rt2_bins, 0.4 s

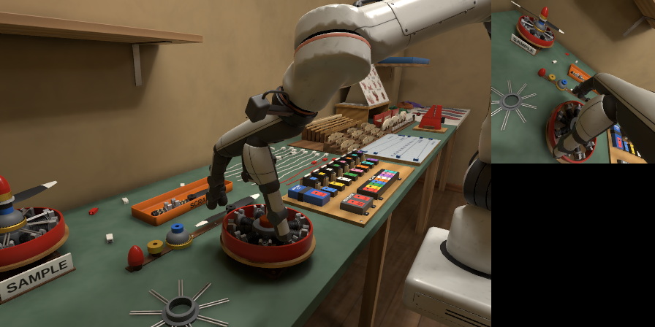R 407 434 96, -1 -6 -100, 99 -14 0, 136, tips 22 -14 176, 34 148 177, 9 146 178, -14 58 93, -30 55 84. Base. Camera 111 821 334, 59 -76 -29, -79 -62 1

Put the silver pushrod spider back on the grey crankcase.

0 128 156 118 130 127 135 39 128 142 129 128 118 129 128 117 128 128 128 128 128 128 128 128 128 128
